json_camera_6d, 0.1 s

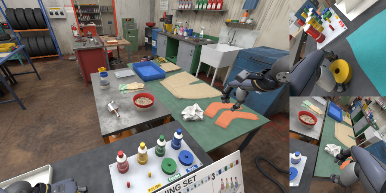R 343 31 510, 0 81 58, -4 -58 81, 32, tips 15 23 124, 24 71 126, 6 71 125, -10 41 66, -22 40 59. L -300 446 532, 0 82 57, -89 26 -37, 64, tips 15 -8 124, 24 -87 125, 6 -87 125, -10 -41 57, -22 -41 52. Base. Head 0 35. Camera 1540, 0 -82 -57
{"right": {"position": [0.343, 0.031, 0.510], "rotation": [-0.999, 0.023, -0.036, -0.043, -0.581, 0.813], "gripper": 0.032, "thumb": [0.015, 0.023, 0.124], "index": [0.024, 0.071, 0.126], "middle": [0.006, 0.071, 0.125], "ring": [-0.010, 0.041, 0.066], "little": [-0.022, 0.040, 0.059]}, "left": {"position": [-0.300, 0.446, 0.532], "rotation": [0.455, 0.507, -0.732, -0.890, 0.260, -0.373], "gripper": 0.064, "thumb": [0.015, -0.008, 0.124], "index": [0.024, -0.087, 0.125], "middle": [0.006, -0.087, 0.125], "ring": [-0.010, -0.041, 0.057], "little": [-0.022, -0.041, 0.052]}, "base": [0.000, 0.000, 0.000], "head": [-0.001, 0.612]}

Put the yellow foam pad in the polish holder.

{"right": {"position": [0.343, 0.031, 0.510], "rotation": [-0.999, 0.023, -0.036, -0.043, -0.581, 0.813], "gripper": 0.033, "thumb": [0.016, 0.024, 0.124], "index": [0.024, 0.071, 0.125], "middle": [0.006, 0.071, 0.125], "ring": [-0.010, 0.041, 0.066], "little": [-0.022, 0.040, 0.059]}, "left": {"position": [-0.300, 0.437, 0.527], "rotation": [0.455, 0.507, -0.732, -0.890, 0.260, -0.373], "gripper": 0.048, "thumb": [0.015, -0.016, 0.124], "index": [0.024, -0.084, 0.125], "middle": [0.006, -0.083, 0.125], "ring": [-0.010, -0.042, 0.057], "little": [-0.021, -0.042, 0.051]}, "base": [0.000, 0.000, 0.000], "head": [0.002, 0.613]}
